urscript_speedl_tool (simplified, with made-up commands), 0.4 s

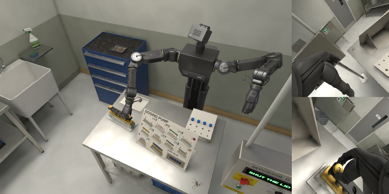R -193 1166 912, 1 100 1, -45 2 -89, 21, tips 10 22 104, 20 54 105, 7 57 105, -9 35 47, -18 35 43. L 557 895 752, 0 100 0, 50 0 87, 81, tips 13 10 103, 18 -89 104, 3 -90 105, -11 -90 102, -24 -88 86. Base. Camera 2197, -4 72 69, 100 5 0

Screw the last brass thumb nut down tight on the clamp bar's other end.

right: speedl(in_tool([0.000, 0.001, -0.001, -0.01, 0.00, 0.03]), a=5)
right: rq_move(236)
right: set_thumb([0.005, 0.000, 0.002])
right: set_index([0.000, 0.000, 0.000])
right: set_middle([0.000, 0.000, 0.000])
right: set_ring([-0.001, 0.003, -0.003])
right: set_little([0.000, 0.000, 0.000])
left: speedl(in_tool([-0.001, 0.000, 0.000, 0.00, 0.00, 0.00]), a=5)
left: rq_move(0)
left: set_thumb([0.000, 0.000, 0.000])
left: set_index([0.000, 0.000, 0.000])
left: set_middle([0.000, 0.000, 0.000])
left: set_ring([0.000, 0.000, 0.000])
left: set_little([0.000, 0.000, 0.000])
set_base([0.000, 0.000, 0.000])
